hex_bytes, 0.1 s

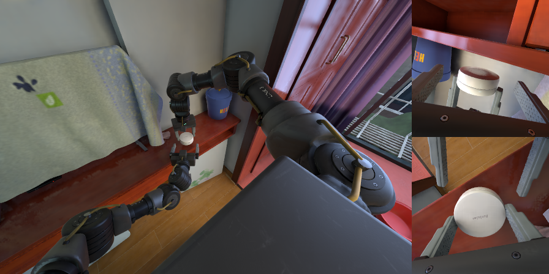R -108 544 513, 0 100 0, -94 0 -35, 75. L -106 573 465, 0 17 98, -100 0 0, 110. Camera 611, 0 73 68, 100 0 0

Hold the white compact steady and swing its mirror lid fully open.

8008008008008008005F97E580187C8027FD7F2209
